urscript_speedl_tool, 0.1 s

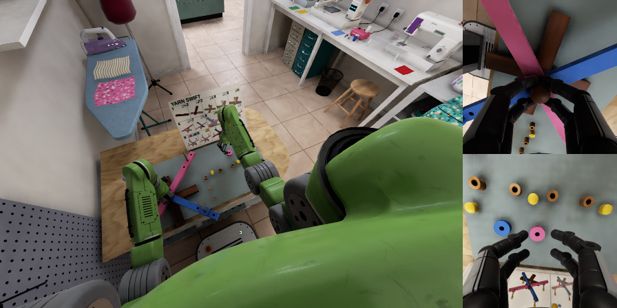R -13 736 479, 0 100 -2, -83 -1 -56, 36, tips 18 -26 147, 18 26 146, -18 26 147, -18 -27 147. L -301 717 206, 1 100 0, -69 0 73, 8, tips 18 12 147, 18 -11 146, -18 -10 145, -18 10 146. Base. Camera 821, 0 86 51, 100 0 0

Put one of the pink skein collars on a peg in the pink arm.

speedl(in_tool([-0.011, -0.012, 0.055, 0.00, 0.00, 0.00]), a=5) # right
rq_move(183) # right
set_thumb([0.000, 0.000, 0.000]) # right
set_index([0.000, 0.000, 0.000]) # right
set_middle([0.000, 0.000, 0.000]) # right
set_ring([0.000, 0.000, 0.000]) # right
speedl(in_tool([0.000, 0.000, 0.000, 0.00, 0.00, 0.00]), a=5) # left
rq_move(255) # left
set_thumb([0.000, 0.000, 0.000]) # left
set_index([0.000, 0.000, 0.000]) # left
set_middle([0.000, 0.000, 0.000]) # left
set_ring([0.000, 0.000, 0.000]) # left
set_base([0.000, 0.000, 0.00])
